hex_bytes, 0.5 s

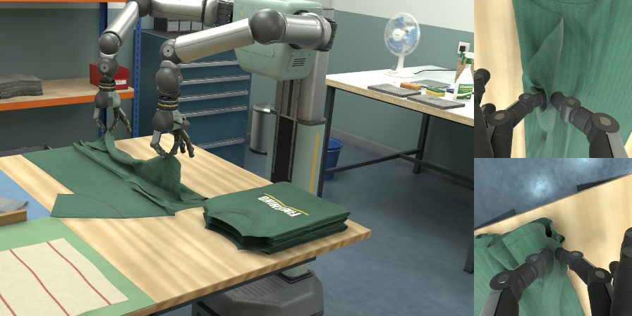R -427 664 2201, 0 100 1, 91 0 41, 0, tips 0 -9 146, 23 87 141, 0 9 148, -23 78 145. L -169 610 1794, 0 100 0, -77 0 -64, 0, tips 0 6 142, 23 -79 144, 0 -11 145, -23 -79 144. Base. Camera 733, 2 32 95, 100 -8 0

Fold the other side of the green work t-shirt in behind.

8889947D48087FD727FFF8008008008008008008008008008008008007FD4B97F3800800800FFF800800800800800800800800800800800800800800800
